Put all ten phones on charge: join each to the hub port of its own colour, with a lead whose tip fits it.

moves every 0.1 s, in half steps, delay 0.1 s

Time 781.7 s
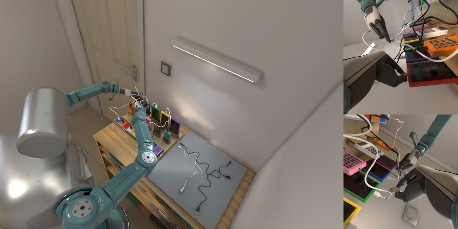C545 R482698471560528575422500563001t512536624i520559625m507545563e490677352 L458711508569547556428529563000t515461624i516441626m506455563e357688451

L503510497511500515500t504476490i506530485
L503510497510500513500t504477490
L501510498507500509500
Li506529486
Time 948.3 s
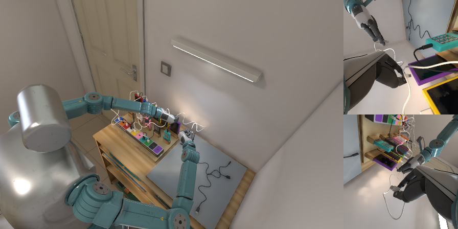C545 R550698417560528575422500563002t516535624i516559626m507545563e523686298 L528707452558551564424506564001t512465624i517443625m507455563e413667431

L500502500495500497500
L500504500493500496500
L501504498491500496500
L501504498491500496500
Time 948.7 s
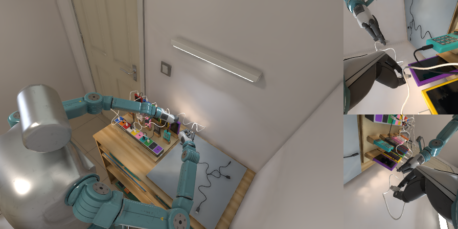C545 R550698417560528575422500563002t516535624i516559626m507545563e523686298 L529707452559552562424509564000t511465624i517443625m507455563e413668431

hold
hold
hold
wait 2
L501500498499500497500
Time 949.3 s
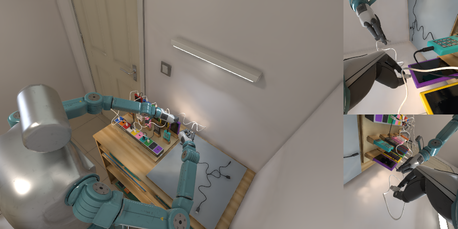C545 R550698417560528575422500563002t516535624i516559626m507545563e523686298 L529708452560553560424513564000t511465624i517443625m507455563e413667431

L503502499
L501504498497500498500
L500502500497500498500
L499506502498500496500
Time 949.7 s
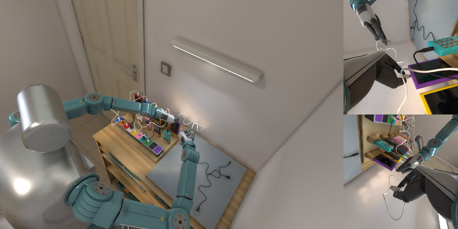C545 R550698417560528575422500563002t516535624i516559626m507545563e523686298 L529708452560553560424515564000t510464624i517443625m507455563e413668431

L499506502498500496500
Lt506491498
L499504502498500499500
hold
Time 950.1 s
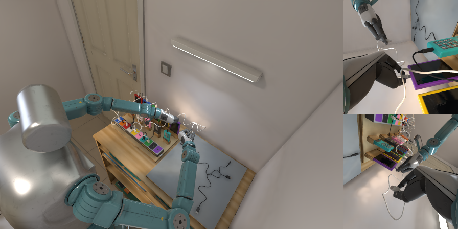C545 R550698417560528575422500563002t516535624i516559626m507545563e523686298 L529709452562552559425518563000t510464624i517443625m507455563e413669431

hold
hold
hold
L499504502
L496504502
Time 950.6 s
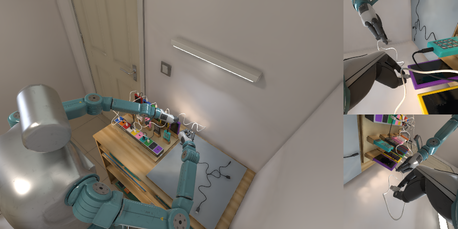C545 R550698417560528575422500563002t516535624i516559626m507545563e523686298 L529709452562552558425519563000t511464624i517443625m507455563e413669431

L496504502
L496504502
hold
L499504502
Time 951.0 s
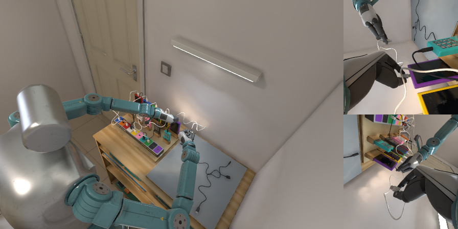C545 R550698417560528575422500563002t516535624i516559626m507545563e523686298 L528709452562552558425519563000t511464624i517443626m507455563e412670432

hold
hold
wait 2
L500502500
L500500500498500499500
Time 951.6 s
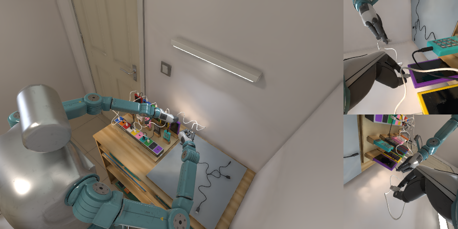C545 R550698417560528575422500563002t516535624i516559626m507545563e523686298 L528709453562552558425519563000t512464624i517443626m507455563e412669432

L501500498497500498500
L502500497496500495500
L502500497496500495500
hold
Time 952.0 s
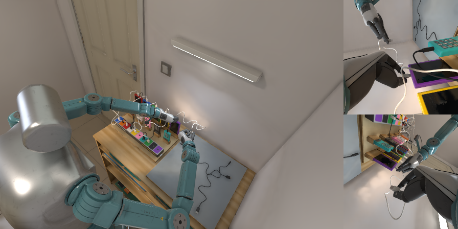C545 R550698417560528575422500563002t516535624i516559626m507545563e523686298 L528708452563552558425521563001t512464624i517443626m507455563e412670432

L501500498497500498500
L501500498498500499500
hold
hold
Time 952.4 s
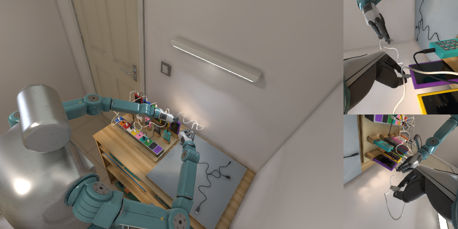C545 R550698417560528575422500563002t516535624i516559626m507545563e523686298 L529708452564552557425524562001t512464624i517443626m507455563e412671432

hold
L500498500
L500496500
hold
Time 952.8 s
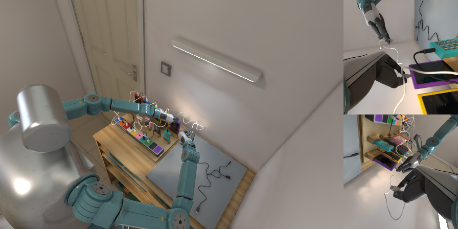C545 R550698417560528575422500563002t516535624i516559626m507545563e523686298 L529708452564552557425523562001t512465624i517443626m507455563e411671432

hold
L500500500
hold
hold
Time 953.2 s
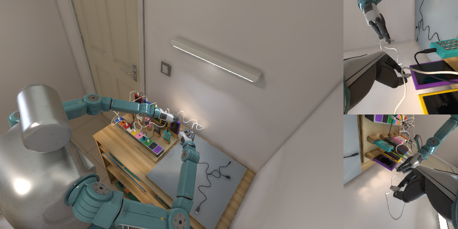C545 R550698417560528575422500563002t516535624i516559626m507545563e523686298 L529708452564552557425523562001t513465624i517443626m507455563e411671432

hold
hold
L499500502
L499498504
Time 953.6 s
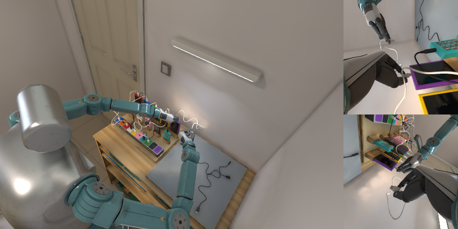C545 R550698417560528575422500563002t516535624i516559626m507545563e523686298 L529708452564552557425523562001t514465624i517443626m507455563e411671432

L499498504
L499498504
hold
hold
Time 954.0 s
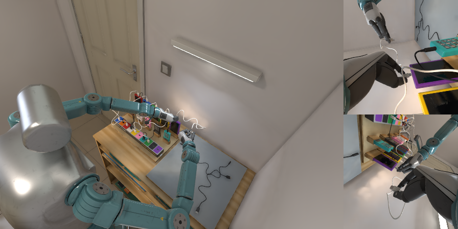C545 R550698417560528575422500563002t516535624i516559626m507545563e523686298 L528708453564552557425523562001t514465624i517443626m507455563e411669432

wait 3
L500502500
L500504500
L500506500
L500508500
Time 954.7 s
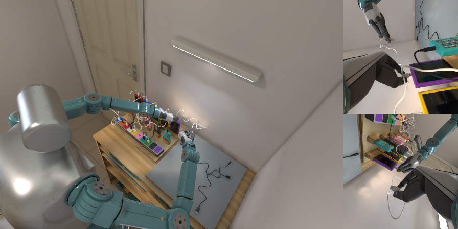C545 R550698417560528575422500563002t516535624i516559626m507545563e523686298 L528708453564552557425523562001t514465624i517443626m507455563e412669432

hold
hold
hold
hold
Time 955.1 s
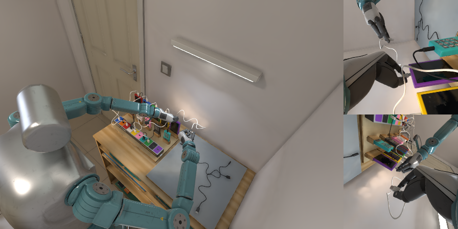C545 R550698417560528575422500563002t516535624i516559626m507545563e523686298 L528708453564552557426523562001t513465624i517443626m507455563e412669432

hold
Lt504485495i502515494
L501506498t504480492i503520491
L501506498502500501500t504479492i503521491
Ri505473487 L498508499
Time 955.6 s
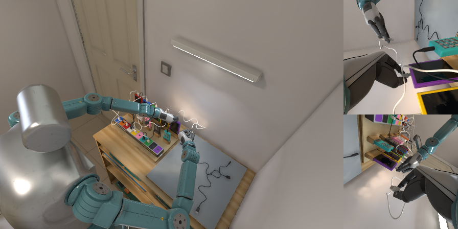C545 R550698417560528575422500563002t516535624i516559626m507545563e523686298 L529709453564552557426523563000t512463624i518443625m507455563e412669432

hold
L499506502
hold
L499506502
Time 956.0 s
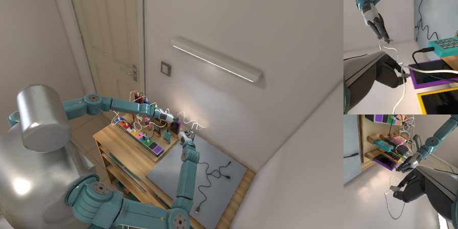C545 R550698417560528575422500563003t516534624i516559625m507545563e523686298 L529709452564551557426523563000t512463623i518443626m507455563e412670432

hold
hold
L497506505492500494500t506479492i502523490
L496508507486500488500t506477490i502525488
L496508507488500489500
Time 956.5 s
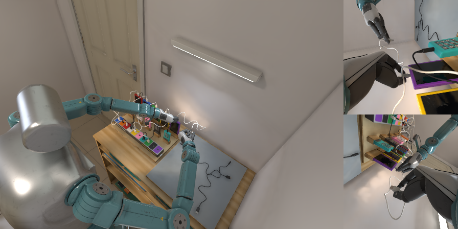C545 R550698417560528575422500563003t516534624i516559625m507545563e523686298 L529709453565551556426526562000t511463623i518443626m507455563e412670432

L495508504493500493500t507476490i504526488
L498508503
L499510502
L499508502
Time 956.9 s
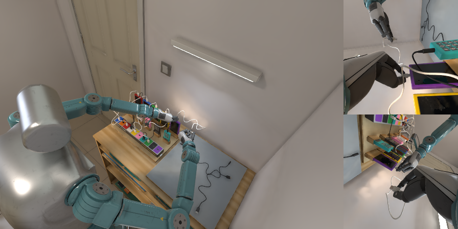C545 R550698417560528575422500563003t516534624i516559625m507545563e523686298 L528709453568550553428534561000t511462623i517443626m507455563e411670432

hold
hold
L499508502
L497510501
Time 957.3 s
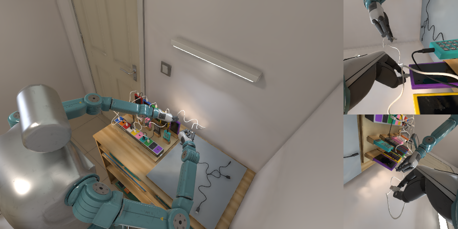C545 R550698417560528575422500563003t516534624i516559625m507545563e523686298 L528709453568550553428534561000t510462623i516442626m507455563e411670432

L497510498
L497512498
L497512501
hold
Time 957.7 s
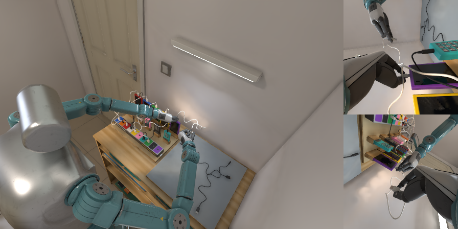C545 R550698417560528575422500563003t516534624i516559625m507545563e523686298 L528709453569550553428534561000t509462623i516442626m507455563e411671432

hold
L505510489499496502500
L502510494499492502500
L499510502499490502500
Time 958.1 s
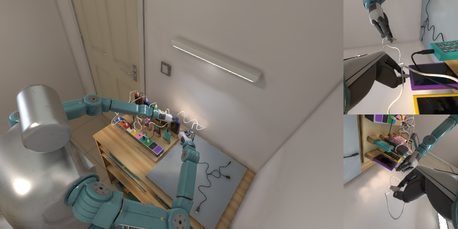C545 R550698417560528575422500563003t516534624i516559625m507545563e523686298 L529710452568550554428534560000t508461623i516443626m507455563e411674432

L497508508500490500500
L496510507500486500500
L497510505499480502500
L497510508499482502500
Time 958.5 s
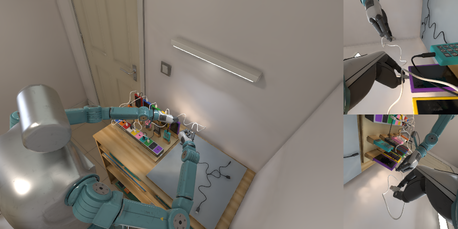C545 R550698417560528575422500563003t516534624i516559625m507545563e523686298 L529710452564550558424534555000t507461622i517443626m507455563e409686426

L496512509501492503500
L494512508501500503500
Le495494511
hold
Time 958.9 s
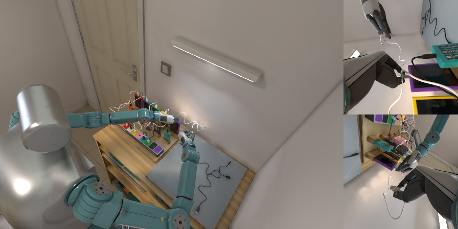C545 R550698417560528575422500563003t516534624i516559625m507545563e523686298 L528710452560550562420534550000t507460622i517443626m507455563e410691422

hold
hold
hold
L496512507
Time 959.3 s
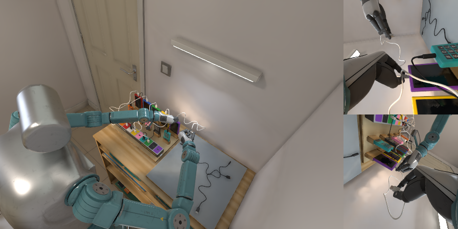C545 R550698417560528575422500563003t516534624i516559625m507545563e523686298 L528710452560550562420534550000t507460622i517443626m507455563e410690423

L494512508
Le494498508
L493512507
L493512507
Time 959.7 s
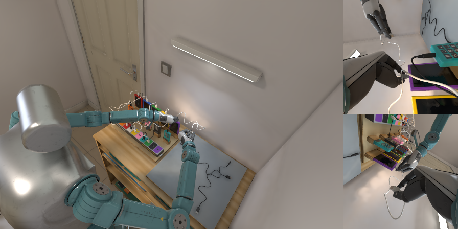C545 R550698417560528575422500563003t516534624i516559625m507545563e523686298 L528710452560550562420534550000t507460622i517442626m507455563e410690423

L493512507e496496507
Le496496507
hold
hold
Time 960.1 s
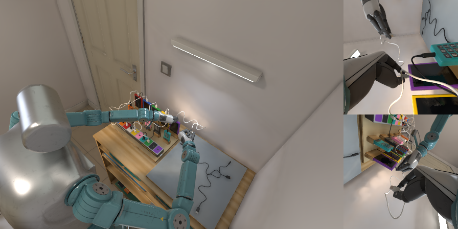C545 R550698417560528575422500563003t516534624i516559625m507545563e523686298 L528710453561550562421534550000t508460622i516442626m507455563e409689424

hold
L496514507499496502500
L496514507499492502500
L497516505499490502500e504514483
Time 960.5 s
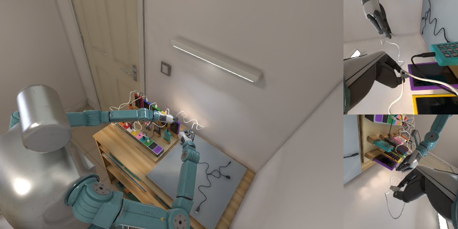C545 R550698417560528575422500563003t516534624i516559625m507545563e523686298 L528710453560550562420534550000t508460622i516442626m507455563e409690424

L496516507501490503500e502510487
Rt504525490 Le501506496
L494518508498498503500
hold
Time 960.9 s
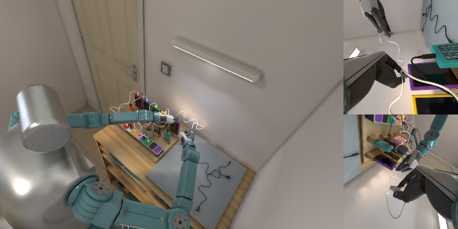C545 R550698417560528575422500563003t516534624i516559625m507545563e523686298 L528710453557549565418534546000t508460622i516442626m507455563e410691422

hold
hold
L494516505506500499500t510479492
L492514504511500495500t510480493i504525489
